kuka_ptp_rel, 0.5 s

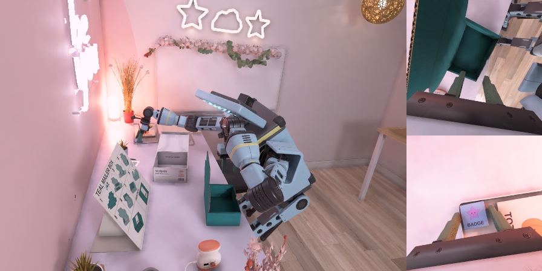R joints 101 46 -30 47 54 -84 -17, 685 -573 27, 38 3 -92, 6 -100 0, 65. L joints 135 58 -53 135 128 -116 -2, 313 254 229, -1 0 -100, -100 -1 1, 40. Torso joints 263. Base. Camera 700 1215 839, -24 -88 -40, -97 24 5

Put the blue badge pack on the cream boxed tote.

R: PTP_REL {A1 -0.26, A2 0.11, A3 0.21, A4 0.09, A5 0.21, A6 0.19, A7 -0.06}
R: GRIP(48.9)
L: PTP_REL {A1 0.01, A2 -0.07, A3 -0.03, A4 -0.05, A5 -0.03, A6 -0.01, A7 0.02}
